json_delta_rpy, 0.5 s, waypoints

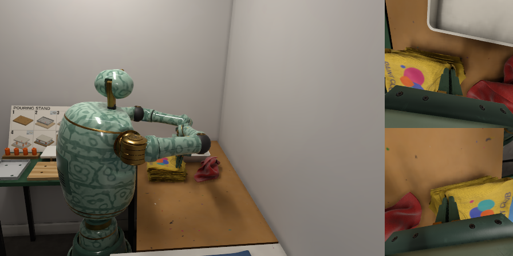R 463 22 99, -13 6 -99, -88 45 14, 3. L 540 145 97, -14 5 -99, 87 -48 -15, 3. Base. Camera -396 -1235 878, 56 75 -34, 81 -58 7

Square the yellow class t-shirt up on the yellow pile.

{"right": {"position": {"x": 11.9, "y": -2.0, "z": -0.2}, "rotation": {"roll": 1.8, "pitch": 3.3, "yaw": 0.1}, "grip": 0.04}, "left": {"position": {"x": 7.7, "y": -2.7, "z": -0.7}, "rotation": {"roll": 1.9, "pitch": 3.5, "yaw": 0.0}, "grip": 0.04}, "base": {"forward": 0.0, "left": -0.1, "turn_left": 0.0}}
